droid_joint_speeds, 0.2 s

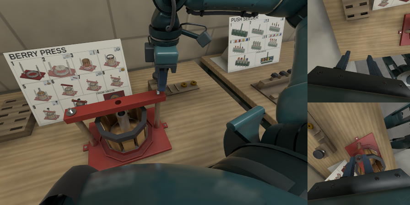R joints 123 55 -102 124 -66 91 3, 350 -199 245, 0 1 -100, -90 43 0, 24. L joints 109 63 -87 87 98 -110 -8, 460 397 286, 0 0 -100, -54 -84 0, 51. Torso joints 358. Base. Head -28 47. Camera 99 -38 485, 60 -32 -74, -47 -88 0

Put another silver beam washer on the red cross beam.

[-0.04, -0.08, 0.00, -0.02, -0.02, -0.04, 0.05, 0.88, 0.00, 0.00, 0.00, 0.00, 0.00, 0.00, 0.00, 0.54, 0.000, 0.000, 0.000, 0.00, 0.00, 0.00]
